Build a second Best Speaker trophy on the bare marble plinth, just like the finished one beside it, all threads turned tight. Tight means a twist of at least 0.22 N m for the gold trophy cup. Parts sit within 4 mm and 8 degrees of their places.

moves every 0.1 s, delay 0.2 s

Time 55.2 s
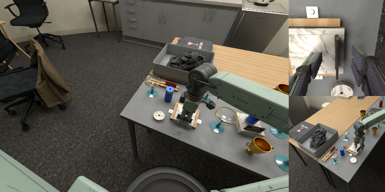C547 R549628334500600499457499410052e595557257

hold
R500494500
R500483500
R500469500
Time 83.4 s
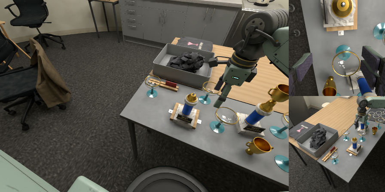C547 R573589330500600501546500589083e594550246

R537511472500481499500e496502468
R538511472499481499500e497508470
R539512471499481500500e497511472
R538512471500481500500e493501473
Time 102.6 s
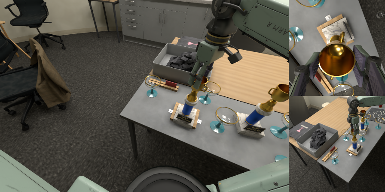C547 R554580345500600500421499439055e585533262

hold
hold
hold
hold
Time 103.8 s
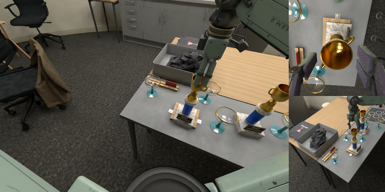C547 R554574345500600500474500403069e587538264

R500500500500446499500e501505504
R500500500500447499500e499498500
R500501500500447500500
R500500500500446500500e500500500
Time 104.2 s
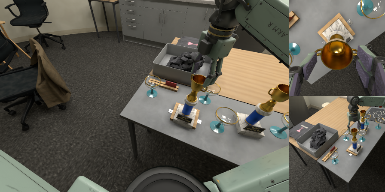C547 R554575345500600500550500413069e589544267

R500500500500447500500e500499499
R500499499500447500500e498494497
R499500500500446500500e500501500
R500500500500446500500e500499500
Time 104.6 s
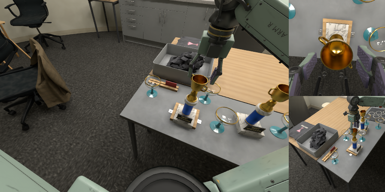C547 R554575345500600500596500473069e589544267

R500500501500446500500e501503502
R500500500500447500500e500499499
R500501500500447500500e501503501
R500500500500447500500e500499499
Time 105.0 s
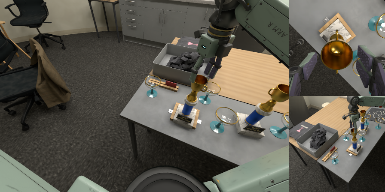C547 R554575345500600500586500550069e589544267

R500500500500446500500e499498499
R500499500500447500500e499498499
R500500500500446500500e500500500
R500500500500447500500e500500500
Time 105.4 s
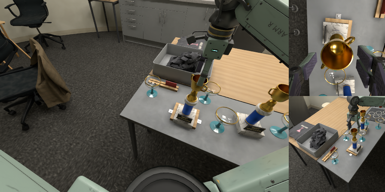C547 R554575345500600500525500597069e589544267

R500500500500447500500e501502500
R500500500500446500500e500500500
R500500500500446500500e501502500
R500500500500446500500e500500500
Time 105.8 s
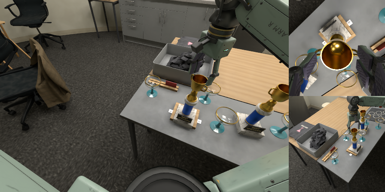C547 R554575345499600500450500587069e589544267

R500500500500446500500e499496498
R500500500500447500500e500500500
R500505500500454500500
R500515500500468500500
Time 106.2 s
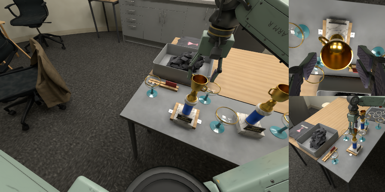C547 R554575345500600500403500525069e589543267

R500517500500482500500
R500509500500492500500
hold
hold
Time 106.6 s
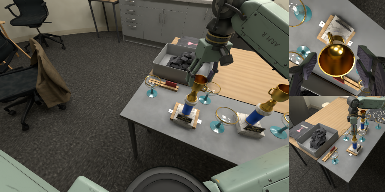C547 R554580345499600500401499483069e591549268

hold
R500500500500501500460
R500500500500500500460
R500500500500500500460
R500500500500500500460
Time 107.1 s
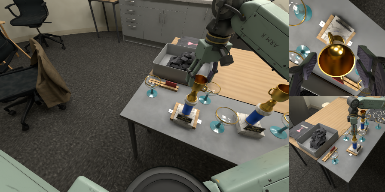C547 R554580345499600500401499483069e591550268

R500500500500500500460
R500500500500500500490
R500500500500500500490
R500500500500500500490
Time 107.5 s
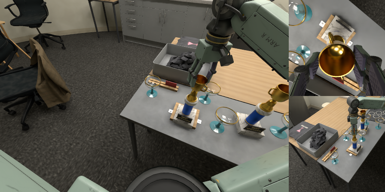C547 R554580345499600500401499483056e591550268

R500501500500504500500
R500501500500512500500
R500502500500526500500
R500502500500542500500e496483491
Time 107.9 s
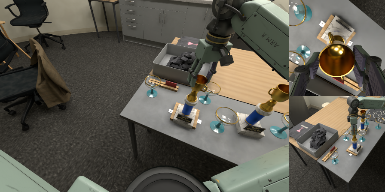C547 R554580345499600500401499485055e591550268

R500502500500551500500
R500502500500554500500
R500502500500555500500
R500502500500554500500e496489495
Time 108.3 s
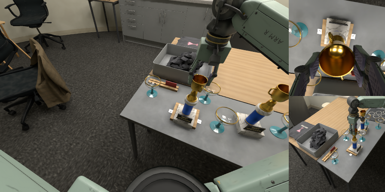C547 R554580345499600500408499538055e589543265

R500502500500555500500e496491496
R500502500500555500500e499497499
R500502500500555500500e499498500
R500502500499555500500e501502501
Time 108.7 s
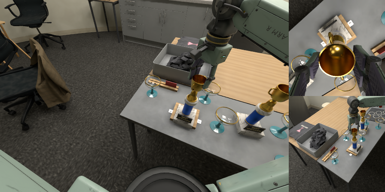C547 R554580345499600500464499593055e587537263

R500502500500555500500e501503501
R500502500500554500500e500501502
R500502500499554500500e501503502
R500502500500555500500e500499500
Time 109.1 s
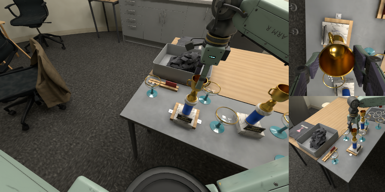C547 R554580345500600501543499590055e587537263

R500501500500555500500e500500500
R500501500500555501500e499498499
R500501500500555501500e501503501
R500501500500555501500e501503501
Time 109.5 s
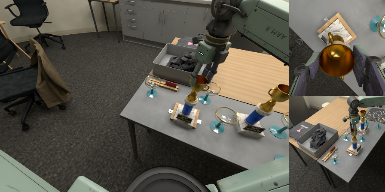C547 R554580345500600500595499532055e587537263

R500501500500555501500e501502500
R500501500500555501500e500499499
R500501500500554501500e500499499
R500501500500556501500e502504500
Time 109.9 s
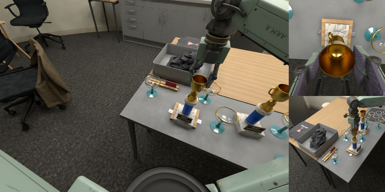C547 R554580345501600500589500454055e587537263

R500501500500555501500e501502500
R500501500500554500500e502503500
R500501500500554500500e500499498
R500501500501555500500e500501499
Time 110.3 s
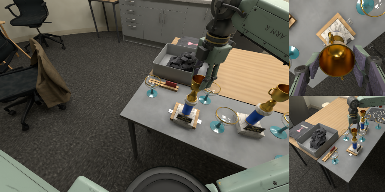C547 R554580345500600500528499404055e587537263

R500501500501555500500
R500501500500554500500e494485493
R500501500500543500500
R500501500500522500500
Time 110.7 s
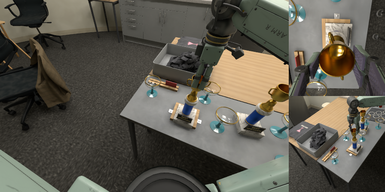C547 R554580345500600499450499413055e586536262

hold
hold
R500501500500499500514
hold
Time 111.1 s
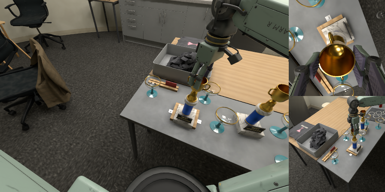C547 R554580345500600500421499439055e585532261

hold
hold
R500498500500499500500
R500490500500492500500
